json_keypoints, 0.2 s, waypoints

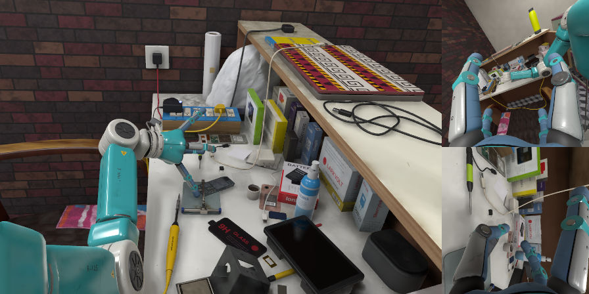R 588 -539 89, 33 -88 -33, -72 -46 52, 30, tips 0 -22 124, 96 0 109, 0 22 123, -105 0 98. L 337 63 326, 8 -99 -7, -95 -10 31, 126, tips 0 73 123, 73 0 123, 0 -73 123, -73 0 123. Camera -131 -443 528, 85 -16 -51, -14 -99 7
{"right": {"points": [548.3, -433.0, 127.8, 606.3, -527.5, 75.4, 570.2, -550.8, 101.9], "thumb": [0.0, -22.0, 123.5], "index": [95.9, 0.0, 108.8], "middle": [0.0, 21.9, 123.5], "ring": [-105.3, 0.0, 98.4]}, "left": {"points": [327.0, 182.1, 334.5, 267.7, 55.6, 348.8, 406.0, 70.1, 304.0], "thumb": [0.0, 72.7, 123.1], "index": [72.8, 0.0, 123.1], "middle": [0.0, -72.8, 123.1], "ring": [-72.8, 0.0, 123.1]}}

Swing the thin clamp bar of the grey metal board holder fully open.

{"right": {"points": [545.9, -438.4, 111.0, 607.2, -534.1, 65.0, 570.2, -556.8, 90.5], "index": [96.6, 0.0, 108.9], "middle": [0.0, 22.6, 123.6], "ring": [-103.7, 0.0, 101.1]}, "left": {"points": [328.4, 180.4, 334.1, 269.1, 53.8, 348.3, 407.4, 68.3, 303.3]}}
